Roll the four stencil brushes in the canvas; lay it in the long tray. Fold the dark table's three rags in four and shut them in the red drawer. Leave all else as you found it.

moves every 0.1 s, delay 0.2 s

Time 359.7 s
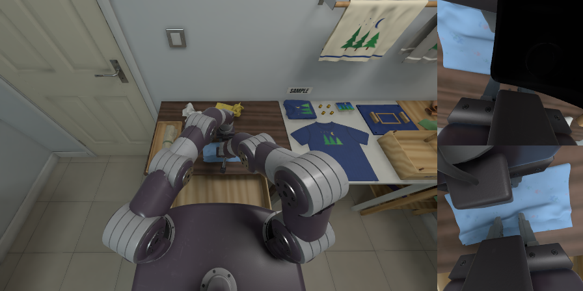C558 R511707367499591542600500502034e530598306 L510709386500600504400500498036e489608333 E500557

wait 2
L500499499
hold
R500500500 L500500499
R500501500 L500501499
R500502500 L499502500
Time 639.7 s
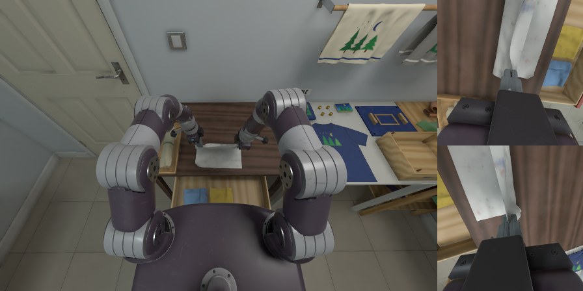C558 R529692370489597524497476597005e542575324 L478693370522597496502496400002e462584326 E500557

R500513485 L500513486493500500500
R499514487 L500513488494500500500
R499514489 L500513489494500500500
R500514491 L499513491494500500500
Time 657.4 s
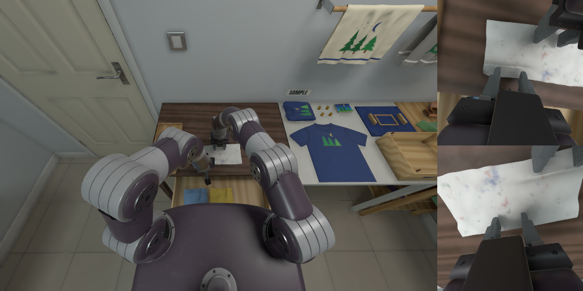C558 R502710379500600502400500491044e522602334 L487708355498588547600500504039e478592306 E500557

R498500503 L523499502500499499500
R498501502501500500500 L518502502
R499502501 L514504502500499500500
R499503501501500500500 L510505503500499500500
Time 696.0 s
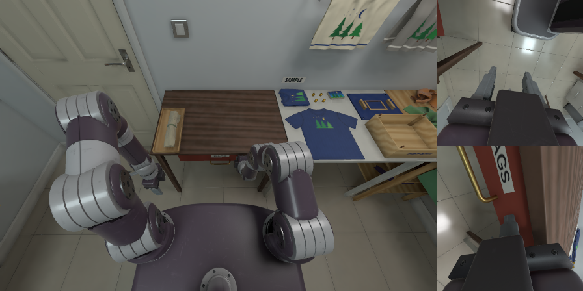C558 R532733377487566574504426567000e542627321 L439691313506599491502491400055e440565307 E500557

hold
hold
R501497495
R502495490500500500510
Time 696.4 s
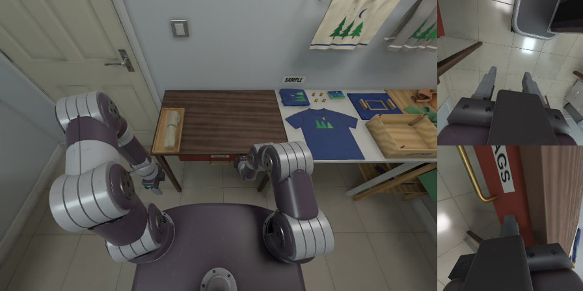C558 R531733377487566574503426567000e542627321 L438691313506599491502491400055e440565307 E500557

R503493482498500500507
R504492477497500500500
R505490474497500499504
R506490473497500499506
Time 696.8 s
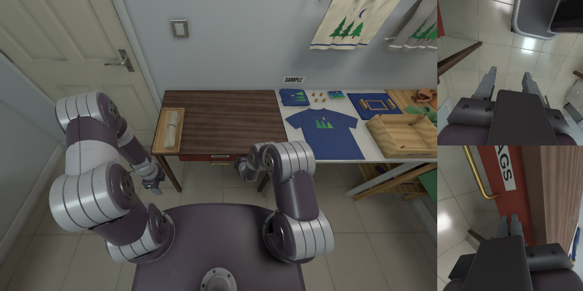C558 R532732373487567573503427568004e542624320 L438691313506599491502491400055e439565307 E500557

R507489471497500499500
R509488471496500499515 L500499499500500500508
R513485470494501498500
R517484469492501497515 L501499499500500500506
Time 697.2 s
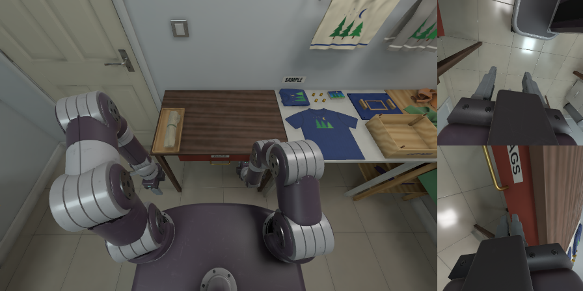C558 R535727362488571570502430571010e543617318 L438691313506599491502491400055e440565307 E500557

R519482467491501496500
R520482467490501496516 L501499499500500500507
R521482467489501496500
R522481467490501495513 L500499499501500500506
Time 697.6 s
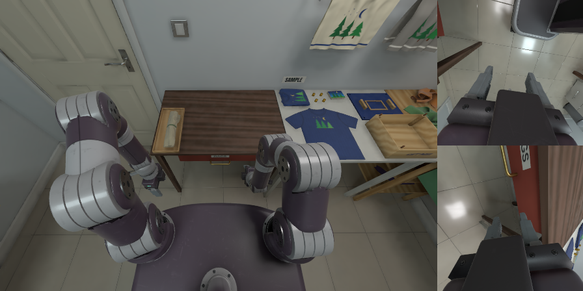C558 R542721349492578562500438578040e546606316 L439691313506599491502491400069e439565307 E500557

R522481468490502495500
R522481469490502496511 L500499499500500500505
R523481472490501496500 L500500499
R523482475490501496511 L500500500500500500506
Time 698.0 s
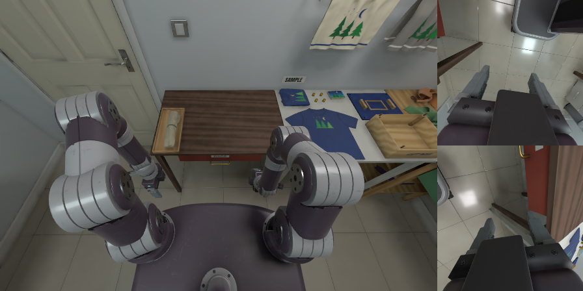C558 R550713336498586551498449586069e552594314 L438691313506599491502491400082e439565306 E500557

R522483477490501497500
R520484478491501497503
R517487483493501497500
R512491488495501498500
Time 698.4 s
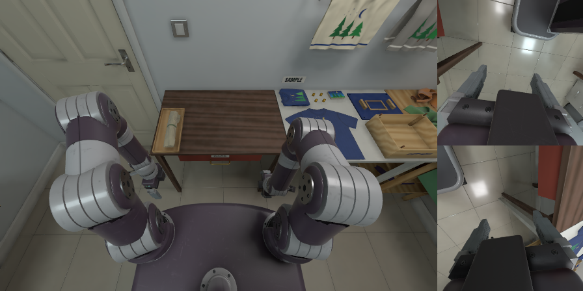C558 R559706327503592540497460592091e559583310 L438691313506599491502491400093e439565307 E500557

R506495493
hold
hold
Re500500508
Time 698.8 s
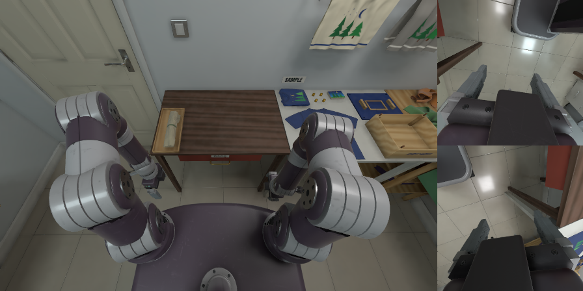C558 R565701321506595531497469595094e563577308 L438691313506599491502491400093e439565307 E500557

hold
R500500499499500500500
hold
hold
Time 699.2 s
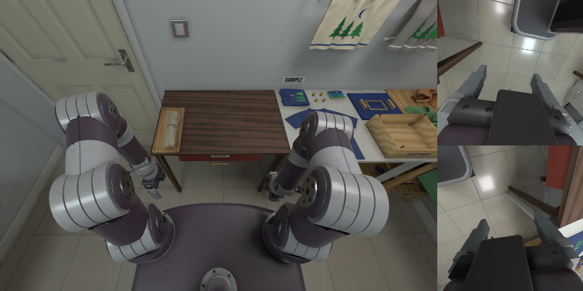C558 R565701321506595531497469595094e563577309 L438691313506599491502491400093e439565307 E500557

hold
hold
hold
hold
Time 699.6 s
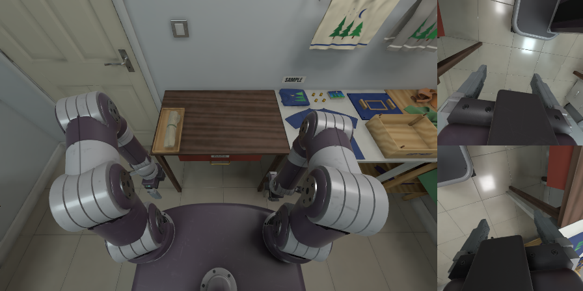C558 R565701321506595530497470595094e563577309 L438691313506599491502491400093e439565307 E500557

hold
hold
hold
hold
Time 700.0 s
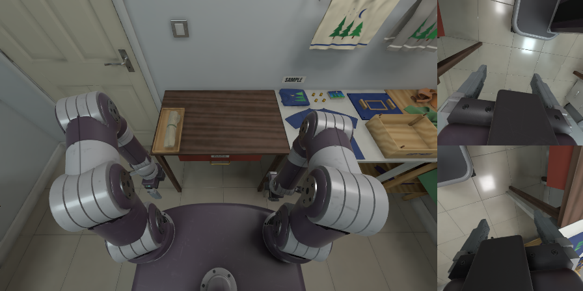C558 R565701321506595530497470595094e563577309 L438691313506599491502491400093e439565307 E500557

done
